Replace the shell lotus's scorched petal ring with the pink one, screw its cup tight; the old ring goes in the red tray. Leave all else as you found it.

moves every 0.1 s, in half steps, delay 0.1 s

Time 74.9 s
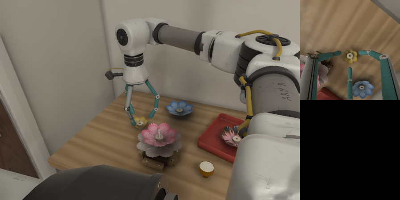C531 R486608400500600500540500592068t500460700i535520700m464520700e554539342

R500526498
R498516498
hold
hold
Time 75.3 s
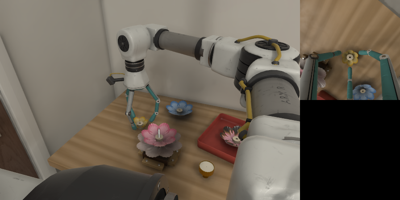C531 R486613400500600500540500592068t500460700i535520700m464520700e554541342

Rt500503500i497499500m503499500
Rt500505500i495497500m505498500
Rt500505500m505497500
Rt500505500i495497500m505497500
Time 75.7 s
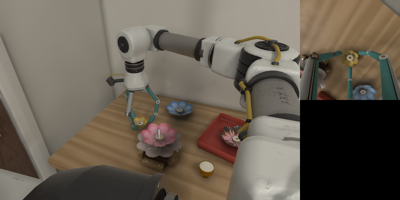C531 R486613400500600500540500592063t500463700i533519700m467519700e554541342

Rt500505500i496497500m505497500
Rt500501499i498499499m502499499
hold
Rt500502499i497499499m502498499
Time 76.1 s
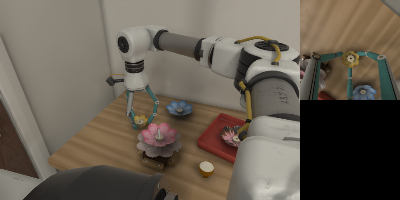C531 R486613400500600500540500592053t500467700i528516700m471517700e554541342

Rt500503500
hold
Rm503499500
hold
